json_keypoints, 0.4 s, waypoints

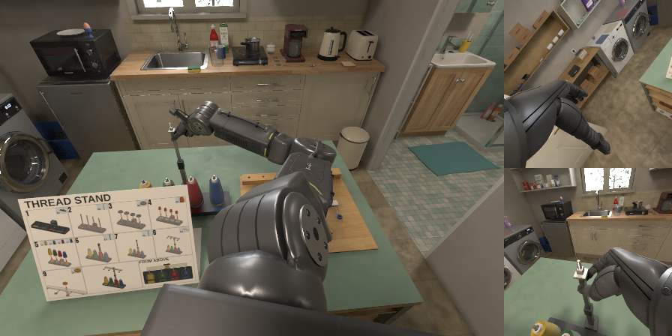R 426 -677 281, 68 16 -71, 19 -98 -3, 0, tips 13 29 104, 14 46 105, 5 37 55, -8 34 50, -17 32 46. L 447 157 581, 0 0 -100, -100 0 0, 81, tips 13 10 103, 18 -89 104, 3 -90 105, -11 -90 102, -24 -88 86. Base. Head -80 42. Camera 67 -84 727, 13 -73 -67, -98 -17 0
{"right": {"points": [344.2, -695.2, 366.9, 424.3, -666.6, 281.7, 428.2, -686.5, 281.1], "thumb": [13.4, 28.8, 104.3], "index": [14.1, 46.5, 104.9], "middle": [5.3, 36.8, 54.5], "ring": [-8.2, 33.9, 49.9], "little": [-17.1, 31.9, 45.7]}, "left": {"points": [447.0, 157.2, 701.3, 396.6, 157.3, 581.3, 497.2, 157.4, 581.2], "thumb": [12.7, 10.3, 103.3], "index": [17.7, -89.0, 104.3], "middle": [3.3, -89.5, 105.2], "ring": [-10.5, -90.1, 102.1], "little": [-23.7, -87.9, 85.7]}, "base": [0.0, 0.0, 0.000], "head": [-1.397, 0.734]}

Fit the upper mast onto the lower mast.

{"right": {"points": [344.3, -695.1, 350.4, 424.5, -666.7, 265.2, 428.3, -686.3, 264.5], "thumb": [14.3, 39.2, 101.1], "index": [15.5, 36.7, 101.1], "middle": [5.3, 36.7, 55.0], "ring": [-8.2, 34.1, 50.2], "little": [-16.6, 31.8, 45.8]}, "left": {"points": [446.9, 157.3, 701.3, 396.6, 157.3, 581.3, 497.2, 157.4, 581.3]}, "base": [0.1, 0.1, 0.000]}
